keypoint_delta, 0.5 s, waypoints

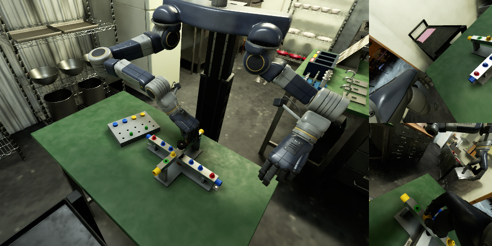R 52 557 577, 6 100 1, 92 -5 -39, 4, tips 14 35 124, 24 53 125, 5 56 125, -10 43 56, -22 42 51. L 277 469 349, -1 100 0, 75 1 66, 37, tips 15 -21 125, 23 -72 125, 6 -73 125, -10 -40 66, -21 -39 60. Base. Camera 1527, 4 64 77, 100 -6 0

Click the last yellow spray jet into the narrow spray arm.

R502500504500501492492501496t501515495i497492497m500491496r500500500l500500500 L500500500499500499499500499t500501500i500500500m500500500r500500500l500500500 B500500500
